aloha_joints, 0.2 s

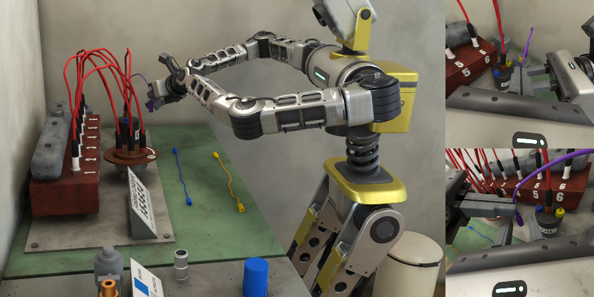R joints 91 75 -105 99 -39 20 -53, 547 -282 165, 67 61 -42, 63 -77 -11, 30. L joints 75 -10 -76 63 -134 35 25, 550 -272 202, 51 -76 -41, -83 -56 0, 2. Torso joints 432. Base. Camera 571 1270 608, -15 -92 -35, -99 14 4
[1.310, -0.182, -1.326, 1.104, -2.339, 0.610, 0.441, 0.02, 1.588, 1.316, -1.828, 1.736, -0.675, 0.354, -0.920, 0.27, 0.432, 0.000, 0.000, 0.000]

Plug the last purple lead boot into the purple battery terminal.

[1.310, -0.183, -1.326, 1.104, -2.339, 0.610, 0.441, 0.00, 1.578, 1.316, -1.819, 1.735, -0.660, 0.354, -0.930, 0.00, 0.432, 0.000, 0.000, 0.000]
